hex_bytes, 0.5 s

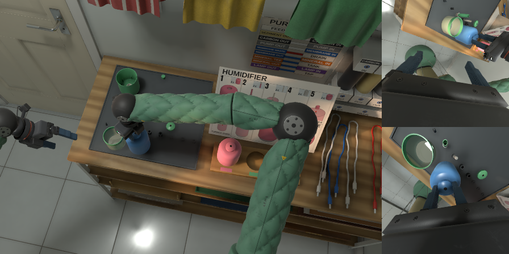R -198 1191 487, 0 100 0, 66 0 75, 34. L -428 1114 426, 58 82 4, 81 -58 6, 104. Base. Camera 1330, 0 92 39, 100 0 0

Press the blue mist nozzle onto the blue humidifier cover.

8017FA881800800800C837FC8017FD8008008000D2800800800
